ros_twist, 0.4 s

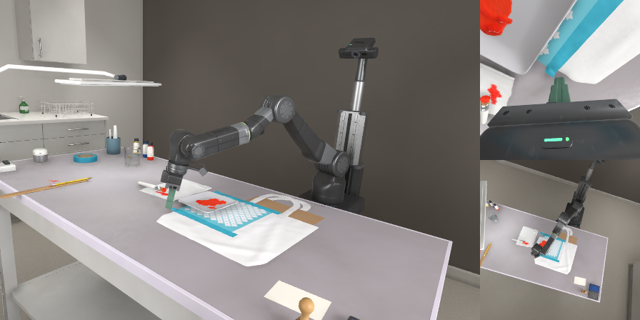R 746 -303 28, 13 -14 -98, 75 67 0, 0. Camera 1458 490 450, -79 -57 -23, -59 80 7

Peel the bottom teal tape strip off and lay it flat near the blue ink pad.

twist: {linear: {x: 0.010, y: 0.002, z: 0.002}, angular: {x: -0.06, y: -0.05, z: 0.03}}
gripper: {position: 0.000}
